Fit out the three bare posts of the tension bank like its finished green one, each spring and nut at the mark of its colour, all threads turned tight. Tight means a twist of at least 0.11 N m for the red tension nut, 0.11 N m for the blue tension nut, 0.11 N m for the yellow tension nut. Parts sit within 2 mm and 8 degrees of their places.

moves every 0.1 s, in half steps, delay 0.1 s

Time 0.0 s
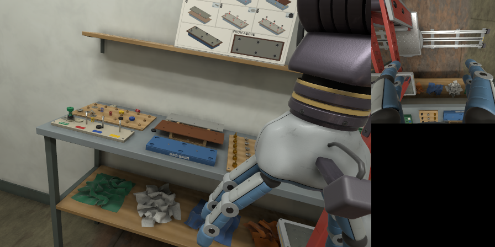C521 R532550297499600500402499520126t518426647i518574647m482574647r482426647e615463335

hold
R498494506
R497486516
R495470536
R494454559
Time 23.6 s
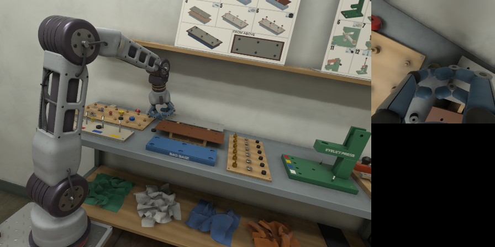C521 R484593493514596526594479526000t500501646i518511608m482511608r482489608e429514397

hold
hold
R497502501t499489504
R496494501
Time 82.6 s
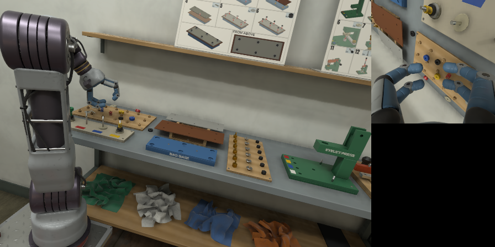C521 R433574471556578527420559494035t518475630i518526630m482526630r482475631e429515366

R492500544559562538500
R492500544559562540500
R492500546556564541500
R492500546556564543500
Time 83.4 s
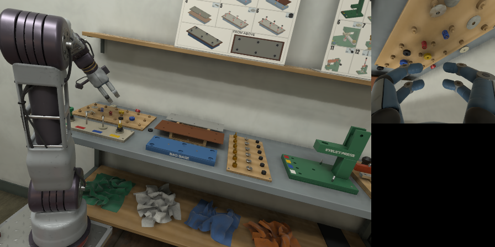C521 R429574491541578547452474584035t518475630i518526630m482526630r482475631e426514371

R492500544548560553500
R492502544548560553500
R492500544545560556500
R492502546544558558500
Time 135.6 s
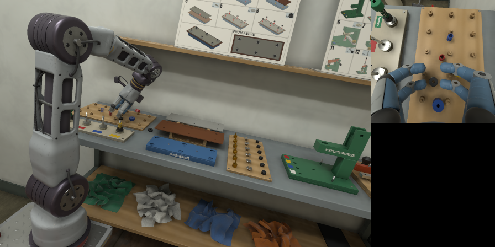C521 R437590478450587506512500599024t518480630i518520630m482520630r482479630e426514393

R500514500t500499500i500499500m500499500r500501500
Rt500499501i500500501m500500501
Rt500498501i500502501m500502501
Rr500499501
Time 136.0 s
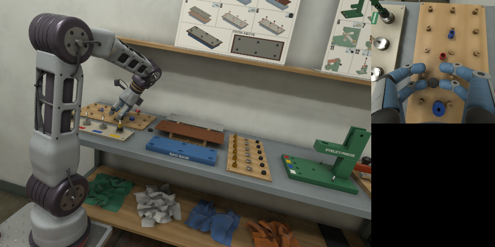C521 R437592478450587506512500599024t518479631i518520631m482520631r482480630e426514393

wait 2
Rt500505500i500496500m500496500r500503500
R500502500t500506500i500495500m500495500r500505500
Ri500495500m500495500r500505500
Rt500504500i500495500m500495500r500505500
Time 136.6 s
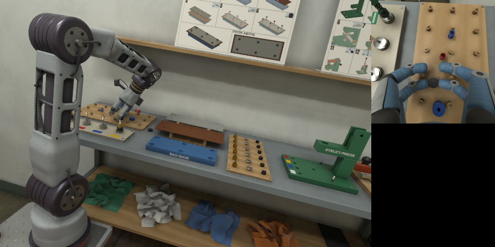C521 R437592478450587506512500599016t518484631i518516631m482516631r482484631e426514393

Ri500496500m500496500r500504500
Rt500503500m500499500r500500499
Rt500499499i500498499m500497498r500503498
R500500500t500500498i500496498m500494497r500506497
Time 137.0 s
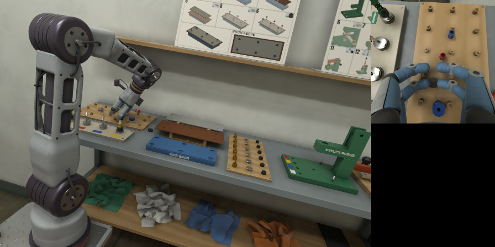C521 R437592478451587506512500599009t518487631i518513631m482515631r482484631e426514393

R500498500
R500496500t500502498i500496498m500493497r500508497
R500492500t500503499i500496498m500492497r500508497
R500486500
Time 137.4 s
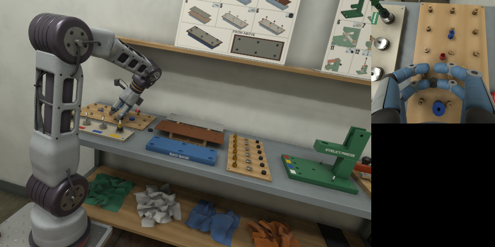C521 R437592478451587506512500599005t518487629i518509629m482515631r482485631e426514393

R498476499
R497464491m500492496r500508496
R491446462t500499502i500505503m500497499r500503499
R483434427500504500500
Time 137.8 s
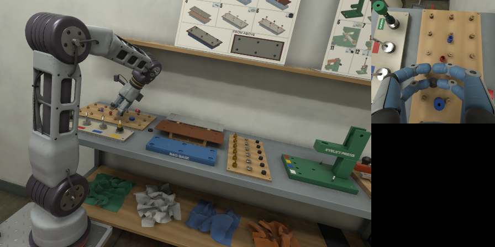C521 R437586477451587506512500599001t518490629i518507627m482515631r482485631e426514392

R474442397500506500500m500496499r500504499
R468464385499508502500r500505499
R469484400499508502500m500495498
R473496426498506499500r500505498
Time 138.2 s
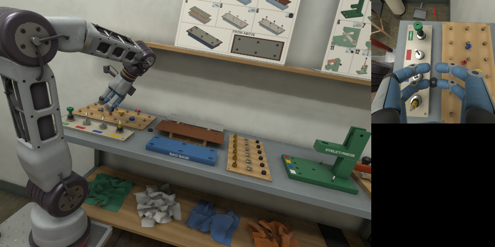C521 R432576456451586509517499599007t518488630i518511630m482515632r482485632e415514374

R482508457498504499500m500494497r500506497
R490514478498504499500
R496512492m500493497r500507497
Rr500507496
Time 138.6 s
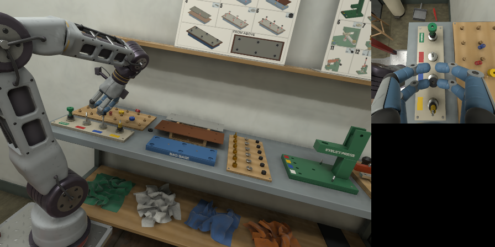C521 R429578448451587510520500598007t518488630i518511630m482515632r482486632e408517363

Rm500492496r500508496
hold
Rm500491495r500508495
Rr500509495
R501504498m500490495
R501506498r500510494
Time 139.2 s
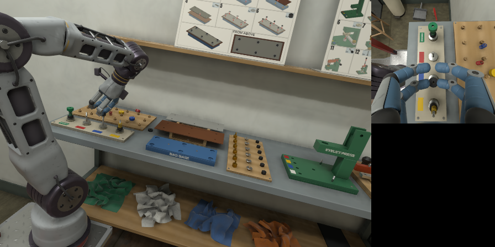C521 R429578448451587510520500598007t518488630i518511630m482515632r482486632e408517363

R500510500m500489494
R500512500
R500514500r500511493
R500518500m500488493
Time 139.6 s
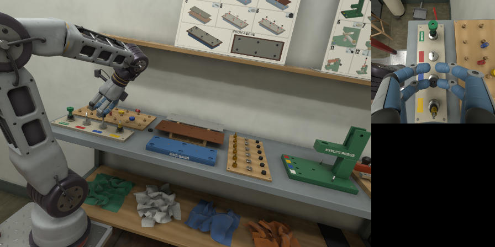C521 R429580448451587510520500598007t518488630i518511630m482515632r482486632e408517363

R500524500r500512493
R500528500m500487492
R500528500
R500524500m500486492r500513492
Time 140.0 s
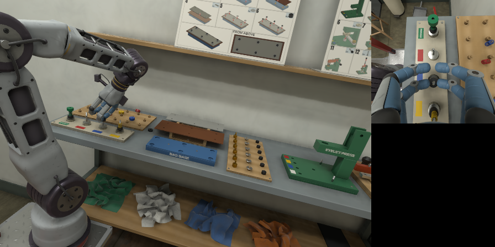C521 R429584448451587510520500598007t518488630i518511630m482515632r482486631e408516364

R500516500
R500508500m500485491r500514492
hold
hold
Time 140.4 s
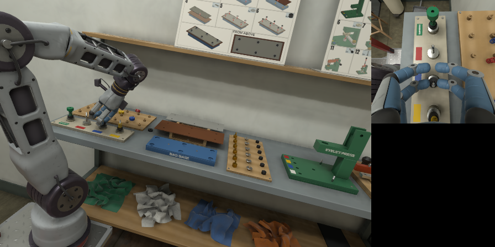C521 R429588448451587510520500598007t518488630i518511630m482515632r482485631e408516364

R500500500m500484490r500515491
hold
Rt500497500i500503500m500485490r500513491
Rt500494500i500506500m500489490r500510491
R500498500t500492500i500509500m500493491r500506492
Ri500507500m500494491r500506492
R504496501m500495493r500505494
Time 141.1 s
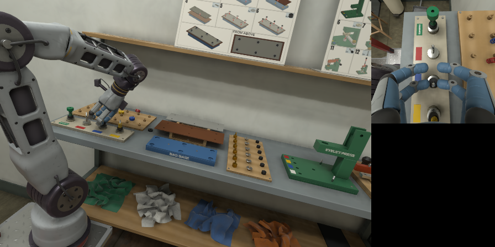C521 R428588448451587510520500598020t518482631i518518630m482515629r482485629e408516364

R517486506m500495495r500504495
R538470512499502496500m500496497r500503497
R570452525499504491500m500500501r500501499
R597446533497506489500m500507505r500494505
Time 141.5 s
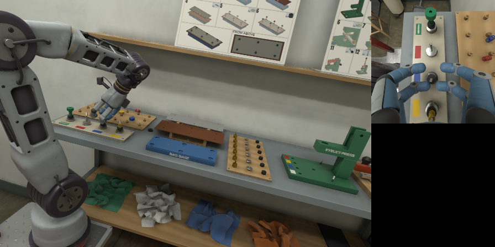C521 R432585449452587510521500598024t518480630i518521630m482512624r482487624e409516366

R615470541495506488500m500508506r500493506
R621502543496508486500m500507504r500494504
R619536542496508486500
R611554540498506487500m500502501r500498501
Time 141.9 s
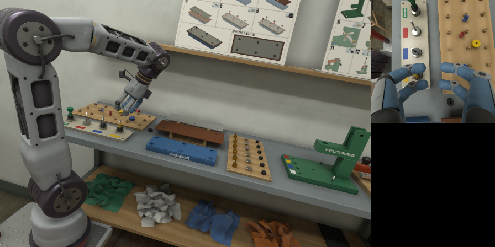C521 R454579457460591510525500597024t518480631i518521630m482519630r482481630e417514380

R585552529497504491500
R555536520498504493500
R527518509
hold
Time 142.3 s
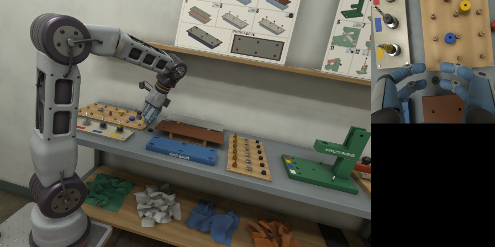C521 R472587463466593509528501596025t518480630i518521630m482520630r482480631e428514391

R500502500501500498500
hold
hold
R499512502
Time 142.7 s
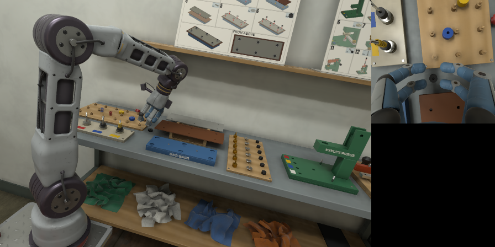C521 R473588464467594510529500596025t518480630i518521630m482520630r482480631e428514391

R497522501
R497528501
R499524502
R500520500
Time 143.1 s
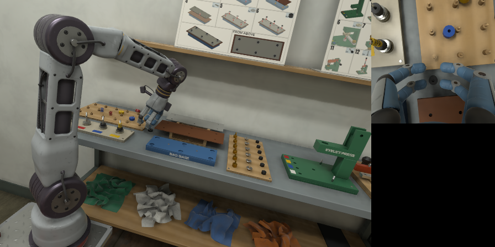C521 R472593464467594510529500596025t518480630i518521630m482520630r482480631e429514392

R500512500
R500506500
hold
hold
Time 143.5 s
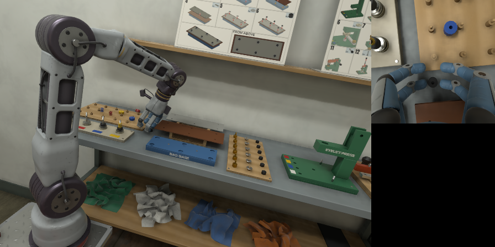C521 R472595464467594510529500596025t518480630i518521630m482520630r482480631e429514392

hold
Rt500504500i500497500m500497500r500504500
R500502500t500505500i500495500m500495500r500505500
Rt500505500r500505500
Rt500503500i500495500m500495500r500505500
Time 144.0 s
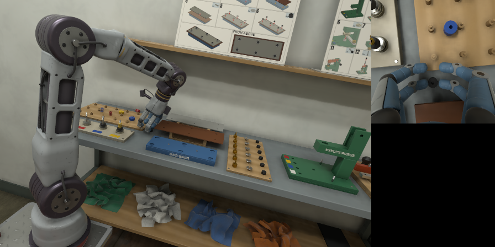C521 R472595464467594510529500596016t518484630i518517630m482517631r482484631e429514392

Rt500502500i500495500m500495500r500504500
Rt500502500m500500499r500500499
Rt500499499i500499499m500498498r500503498
R500500500t500500499i500497498m500495497r500506497
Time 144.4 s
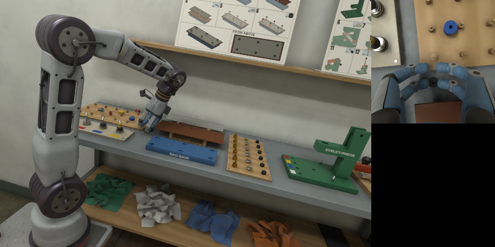C521 R472595464467594510529500596010t518486631i518513630m482516631r482484631e429514392

R500498500t500500499m500494498
R500496500t500501499i500497498m500494498r500506497
R500492500t500502499m500493497r500507497
R496486499t500501499
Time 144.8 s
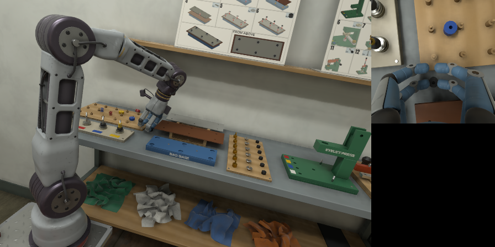C521 R472595464467594510529500596008t518486629i518510628m482516631r482485631e429514392

R482476496500494500500
R461462492501488498500
R427442485501478498500
R396430477501470498500
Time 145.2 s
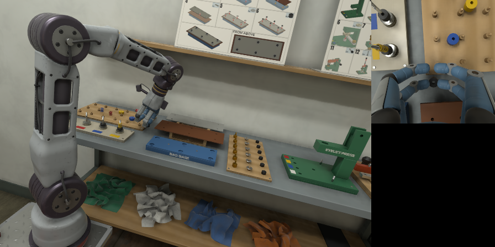C521 R467589463467594508523500597006t518487628i518510628m482516631r482485631e426513390

R376440473498464499500
R369462470498462499500
R367482470499462502500
R367494470499462502500
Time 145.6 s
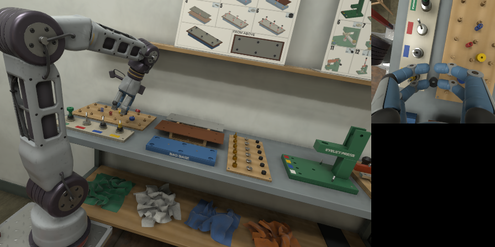C521 R442578457468595499499500600006t518487628i518510628m482516631r482485631e417514377

R370500473499462504500
R378502474499464504500
R406504478499474504500
R440504485501482504500
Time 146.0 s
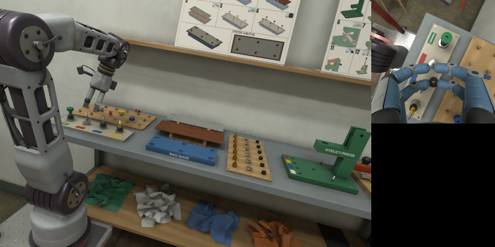C521 R417578451469595491474500596006t518487628i518510628m482516631r482485631e417515365

R470504495
hold
hold
R500500500
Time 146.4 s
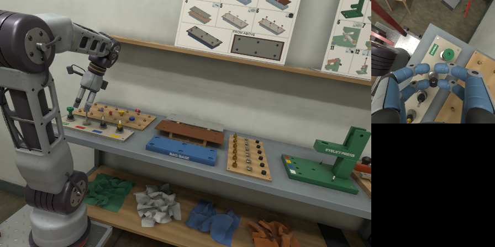C521 R412579449468594490469500595006t518487628i518510628m482516631r482485631e419516363

hold
hold
R500504500
R500508500
R500510500
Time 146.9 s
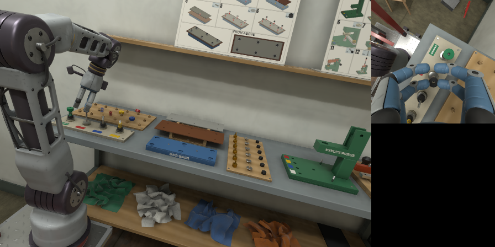C521 R412579449467594490469500595006t518487628i518510628m482516631r482485631e419516363

R500512500
R500514500
R500518500
R500524500
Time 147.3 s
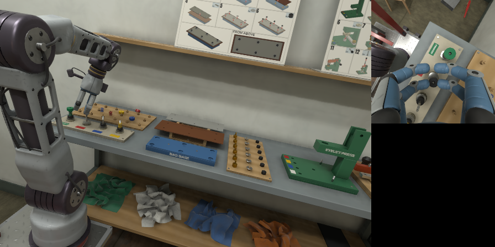C521 R412582449467594489469500595006t518487628i518510628m482516631r482485631e419516363

R500528500
R501530498t500502500i500498500m500492497r500508497
R500524500
R500516500
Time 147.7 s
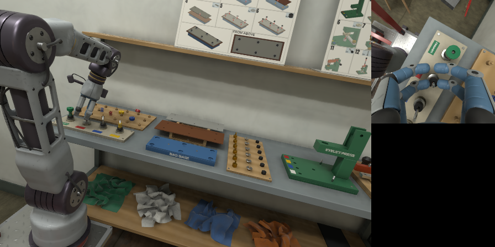C521 R412587449467594489469500595005t518488628i518509628m482515631r482486631e419516363

hold
R500502500
hold
hold
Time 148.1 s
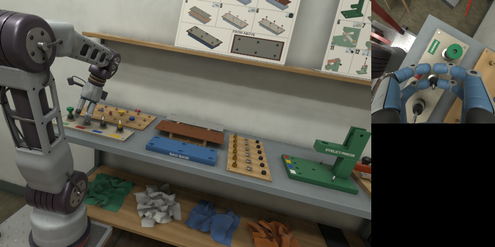C521 R412589449467594490469500595002t518489628i518508628m482515631r482486631e419516364

hold
Rt500499500i500501500m500493496r500507496
R500498500t500496502i500506502m500498498r500502498
Rt500492502i500511503m500503499r500496499
R500498500t500491502i500512503m500505500r500494500
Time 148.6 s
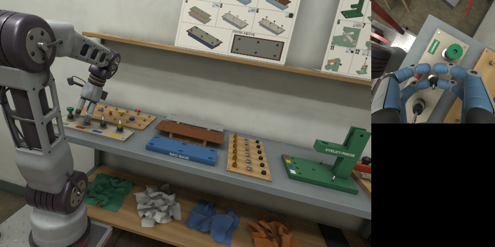C521 R412588449467594490469500595005t518488629i518509628m482515631r482486631e419516364

R502488501500506500500t500494501m500506500r500493500
R503472503499512502500r500496500
R507454511501524504500m500502500
R508446520503534505500
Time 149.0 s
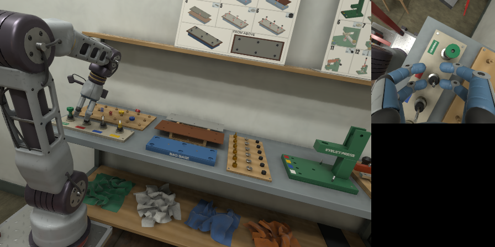C521 R412585450466594491474500597025t518480631i518520631m482521630r482479631e418516363

R509458538504542508500
R506480559501544509500
R505498590501544511500
R501504614500544513500
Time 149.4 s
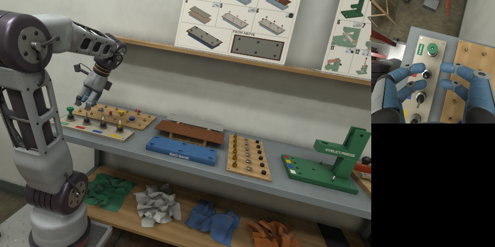C521 R413578459460592503503498600025t518479631i518521631m482521630r482479630e418515367

R498522636500542515500
R497536640500540515500
R497538615501530511500
R498528577502520507500
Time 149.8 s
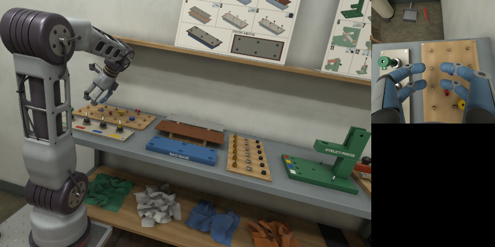C521 R413581483455588513528500596025t518479631i518521631m482521630r482479630e422513383

R498516539
hold
hold
hold
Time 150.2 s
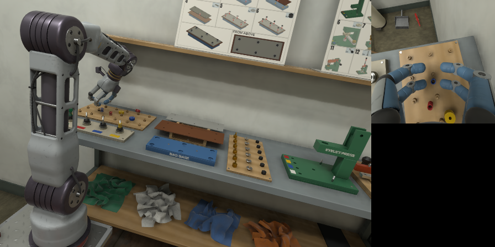C521 R412585494454587518537501593025t518479631i518521631m482521630r482479630e423513392

R500512500t500501500i500499500
R500524500t500504499i500496498m500496499r500504499
R500530500t500502500i500498500m500499500r500501500
R500526500t500501499i500498499m500498499r500502499
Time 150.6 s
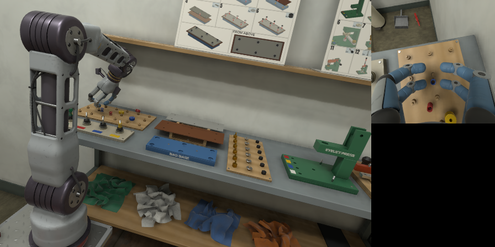C521 R412587494454587518537500593023t518481631i518520631m482520630r482480630e424513392

R501520503t500502499i500496499m500496499r500504499
R500512500t500499500i500500501m500500501r500500501
R500506500t500499501i500501501m500500501
hold
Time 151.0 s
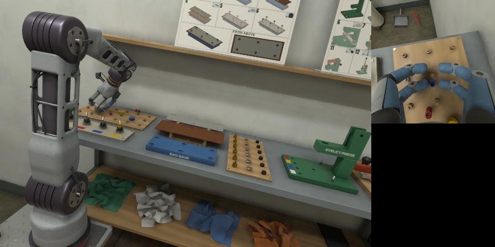C521 R412592494454587518536500593018t518482630i518517630m482517630r482483630e424514393

hold
hold
R500502500t500504500i500496500m500497500r500504500
Rt500505500i500495500m500495500r500505500
Rt500505500i500495500r500505500
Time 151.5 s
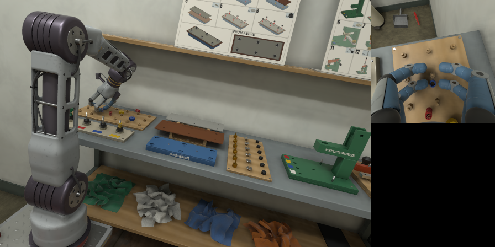C521 R412592494454587518536500593018t518483631i518517631m482517631r482483631e424514393

Rt500504500i500495500m500495500r500505500
Rt500503500i500496500m500496500r500505500
Rt500503500m500499500r500501500
Rt500499499i500498498m500497498r500503498
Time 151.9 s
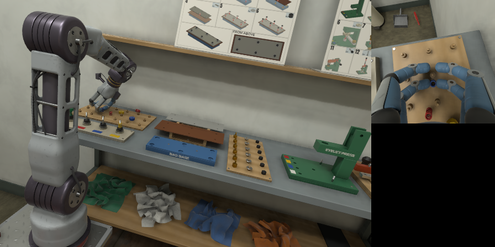C521 R412592494454587518536500593007t518488631i518511631m482513631r482487632e424514393

R500498500t500500498i500496497m500495497r500506496
R500494500
R501486496500502500500
R506476483500504500500
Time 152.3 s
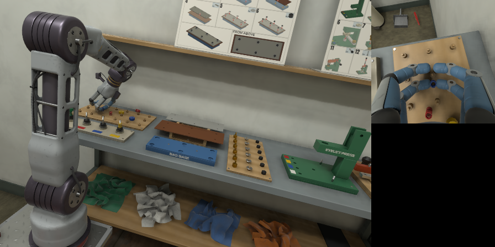C521 R412591494454587518537500593003t518488629i518508628m482513630r482488630e424514393

R514464464500508500500
R526448433500516500500
R537438405500522500500
R544448384501526498500
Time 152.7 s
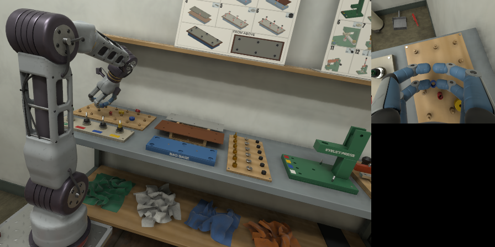C521 R416583484455587522544500590002t518489629i518507628m482513630r482488630e422513383

R545474378498526499500
R545490380498526499500
R542498389498526499500
R531502416500520500500
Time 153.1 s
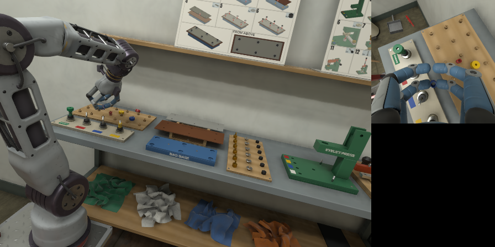C521 R427577458461586531562500578002t518489629i518507628m482513630r482488630e406519356

R522506444498512499500
R513504473498506499500
hold
R500500500
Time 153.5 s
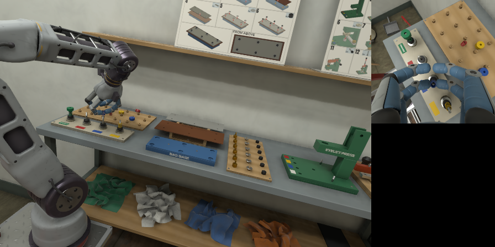C521 R430578450463586534567500574002t518489629i518507628m482513630r482488630e399521352

hold
hold
hold
R500504500
R500506500
